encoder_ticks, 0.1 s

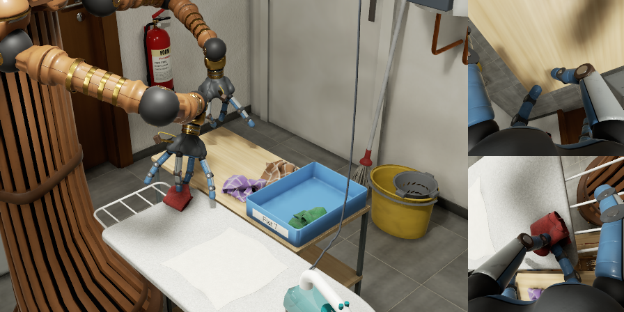R joints 1 78 -117 101 81 -97 14, 445 10 935, -2 -52 -85, -2 85 -52, 3, tips 0 0 176, 115 0 177, 0 23 175, -115 0 177. L joints 92 77 -116 132 62 -81 127, 417 412 979, 0 0 -100, -15 -99 0, 34, tips 0 27 179, 146 0 157, 0 -27 179, -146 0 158. Torso joints 490. Base. Camera 1269 -1575 2124, -32 80 -52, 93 36 -2
2065,2931,717,3193,2969,946,2205,3,0,0,176,115,0,177,0,23,175,-115,0,177,3090,2924,731,3554,2758,1128,3496,34,0,27,179,146,0,157,0,-27,179,-146,0,158,490,0,0,2048

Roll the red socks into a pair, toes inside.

2037,2921,711,3161,2969,935,2195,0,0,18,162,115,0,178,0,-3,159,-115,0,177,3090,2924,731,3554,2758,1128,3496,34,0,27,179,146,0,157,0,-27,179,-146,0,157,490,0,0,2048
